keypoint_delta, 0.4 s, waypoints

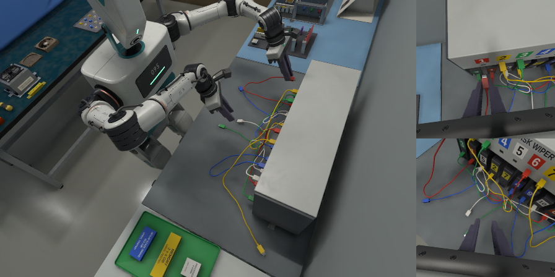R -11 790 586, 39 92 2, 6 0 -100, 30. L 241 773 750, 36 91 -18, -46 1 -89, 16. Base. Camera 968, -11 85 52, 99 13 0

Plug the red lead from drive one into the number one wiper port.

R472526545483504508495504509 L520510488509498513494498484 B500500500
